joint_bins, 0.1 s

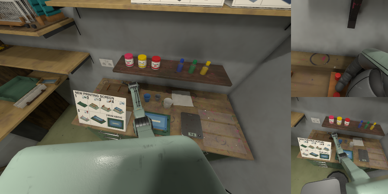R joints -99 41 53 -4 -52 50, -77 786 53, -44 18 -88, 49 87 -6, 6, tips 19 38 149, 21 75 150, 8 52 89, -13 49 80. Torso joints 737. Base. Head 86 52. Camera 35 76 811, 4 62 -78, 100 -7 0

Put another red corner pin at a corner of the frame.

128 128 128 128 128 128 3 128 129 128 128 127 128 128 128 128 128 128 128 128 128 128 128 128 128
